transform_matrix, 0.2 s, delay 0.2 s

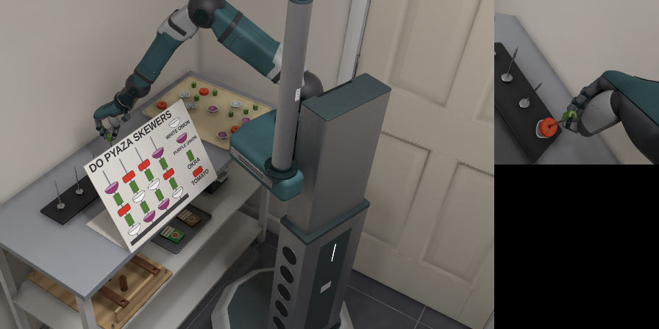R 540 369 155, 0 0 -100, 81 59 0, 9, tips 15 31 125, 21 56 125, 4 54 125. Base. Camera -851 987 1345, 56 -50 -66, -63 -78 5
matrix: -0.591 0.807 -0.001 0.540 0.807 0.591 -0.002 0.369 -0.001 -0.002 -1.000 0.155; gripper: 0.009; thumb: 0.015 0.031 0.125; index: 0.021 0.056 0.125; middle: 0.004 0.054 0.125
base: 0.000 0.000 0.000

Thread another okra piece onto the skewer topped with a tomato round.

matrix: -0.589 0.804 -0.080 0.542 0.808 0.586 -0.058 0.370 0.000 -0.099 -0.995 0.125; gripper: 0.000; thumb: 0.017 0.040 0.122; index: 0.021 0.049 0.123; middle: 0.004 0.051 0.124
